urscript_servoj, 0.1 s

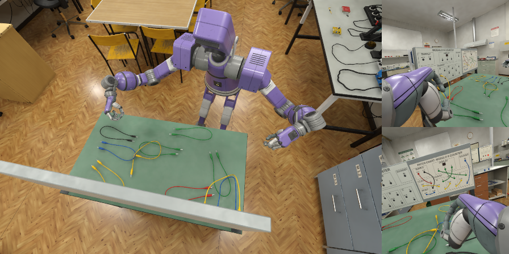R joints 40 46 28 89 86 -80 12, 508 -405 172, 19 75 -64, 98 -16 11, 0, tips 18 40 105, 20 51 106, 6 46 65, -10 42 58. L joints 18 44 52 118 104 -86 -1, 372 347 233, 21 -62 -75, -88 21 -42, 10, tips 18 -29 106, 17 -65 108, 6 -44 74, -10 -40 66. Torso joints 432. Base. Camera 825 204 1018, -43 -23 -87, -41 91 -4
servoj([0.7009, 0.8002, 0.4863, 1.5518, 1.5063, -1.4000, 0.2050]) # right
rq_move(255) # right
set_thumb([0.018, 0.040, 0.105]) # right
set_index([0.020, 0.051, 0.106]) # right
set_middle([0.006, 0.046, 0.065]) # right
set_ring([-0.010, 0.042, 0.058]) # right
servoj([0.3179, 0.7640, 0.9141, 2.0656, 1.8147, -1.4927, -0.0214]) # left
rq_move(228) # left
set_thumb([0.018, -0.029, 0.106]) # left
set_index([0.017, -0.065, 0.108]) # left
set_middle([0.006, -0.044, 0.074]) # left
set_ring([-0.010, -0.040, 0.066]) # left
set_torso([0.432])
set_base([0.000, 0.000, 0.0000])

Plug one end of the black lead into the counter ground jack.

servoj([0.7824, 0.8054, 0.3942, 1.3760, 1.5518, -1.4468, -0.0326]) # right
rq_move(223) # right
set_thumb([0.017, 0.027, 0.108]) # right
set_index([0.018, 0.066, 0.108]) # right
set_middle([0.006, 0.044, 0.073]) # right
set_ring([-0.010, 0.040, 0.065]) # right
rq_move(227) # left
set_thumb([0.018, -0.029, 0.107]) # left
set_index([0.017, -0.064, 0.108]) # left
set_middle([0.006, -0.043, 0.074]) # left
set_base([0.000, 0.000, 0.0001])
